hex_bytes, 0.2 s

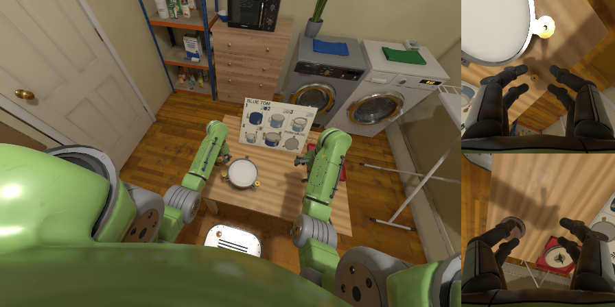R 348 676 299, 0 100 0, -16 0 99, 70, tips 18 -43 146, 18 43 147, -18 43 147, -18 -43 146. L -56 747 401, 0 100 0, -92 0 -39, 33, tips 19 25 147, 18 -25 147, -18 -24 146, -18 25 147. Base. Camera 1636, 0 86 51, 100 0 0

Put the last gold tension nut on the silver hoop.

8038047FB8008097FF71E80080080080080080080080080080080080078F8408578057F828DBC5800800800800800800800800800800800800800800800
